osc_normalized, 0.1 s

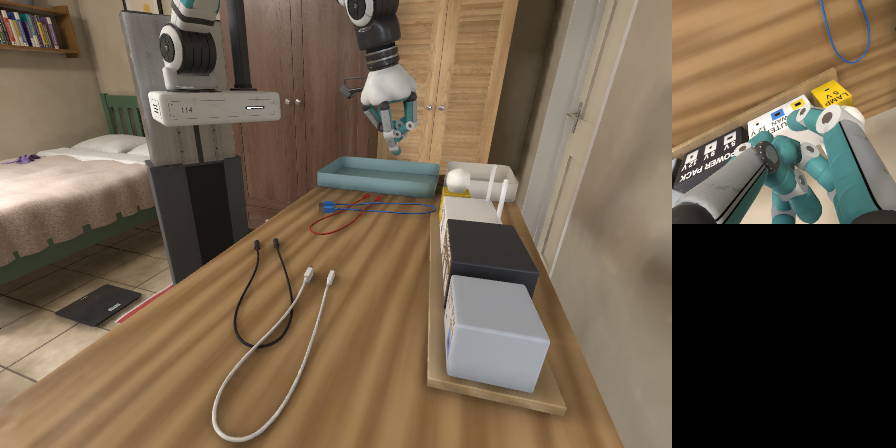R 626 250 1047, 7 28 -96, 60 75 26, 15, tips 0 30 94, 17 -6 147, -1 -4 127, 7 -11 111, -17 -5 147. Base. Camera 1108 -239 1162, -75 52 -40, 57 82 1

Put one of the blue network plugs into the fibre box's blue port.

[-0.011, -0.004, -0.008, -0.019, 0.053, -0.095, 0.66, 0.000, 0.000, 0.000, 0.000, 0.000, 0.000, 0.000, 0.000, 0.000, 0.000, 0.000, 0.000, 0.000, 0.000, 0.000, 0.000, 0.000, 0.000]
